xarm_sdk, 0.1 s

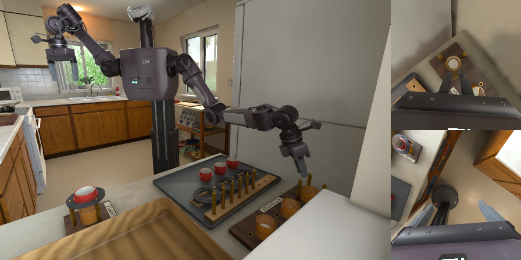R 374 -238 460, 0 0 -100, 0 -100 0, 110. L 370 750 133, -6 37 -93, 98 17 1, 22. Base. Camera 1059 557 452, -93 -27 -26, -27 96 -1
right.set_servo_cartesian([374.0, -237.6, 459.8, 179.9, 0.1, 0.0])
right.set_gripper_position(850)
left.set_servo_cartesian([369.7, 750.3, 133.4, 179.3, -22.2, 100.2])
left.set_gripper_position(169)
base.move(0.0, 0.0, 0.0)

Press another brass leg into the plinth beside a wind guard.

right.set_servo_cartesian([374.3, -237.4, 459.7, 180.0, 0.1, 0.0])
left.set_servo_cartesian([369.5, 750.2, 136.3, 179.3, -22.1, 100.3])
base.move(-0.1, 0.1, 0.0)
